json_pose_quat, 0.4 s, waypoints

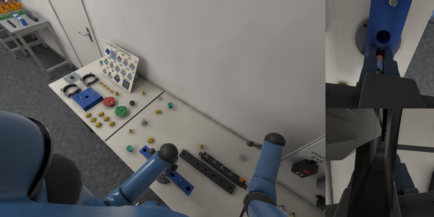R 539 -421 80, -3 -27 -96, -99 12 0, 40. L 323 71 113, -1 -1 -100, -93 37 0, 13. Base. Camera 102 24 908, 59 20 -78, 32 -95 0
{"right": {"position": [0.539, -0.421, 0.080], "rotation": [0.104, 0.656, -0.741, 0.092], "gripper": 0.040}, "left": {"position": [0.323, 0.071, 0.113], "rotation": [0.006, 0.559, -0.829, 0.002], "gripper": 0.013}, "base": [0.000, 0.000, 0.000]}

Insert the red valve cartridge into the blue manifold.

{"left": {"position": [0.323, 0.071, 0.112], "rotation": [0.005, 0.559, -0.829, 0.003], "gripper": 0.027}}
